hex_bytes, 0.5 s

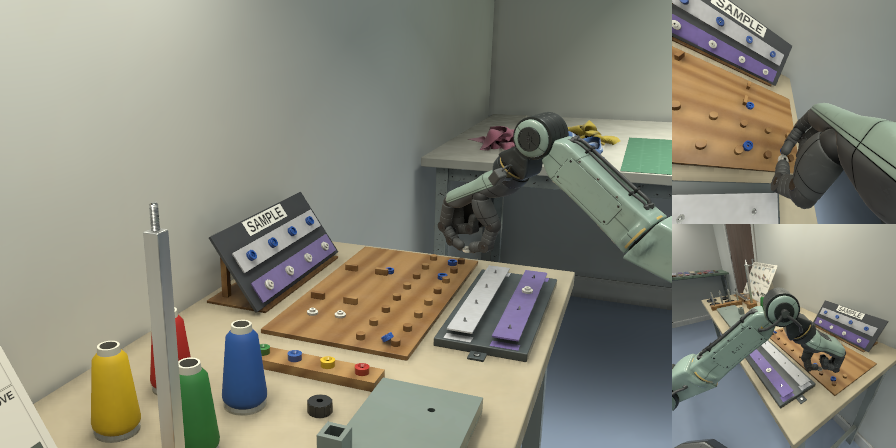R 237 423 1258, -1 100 1, -67 -2 75, 3, tips 22 38 129, 25 68 131, 8 52 80, -13 50 71. Camera 1272, 0 28 96, 100 1 0

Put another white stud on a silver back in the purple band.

7152EB80F800804967FFF800800800800800800800800800800800800
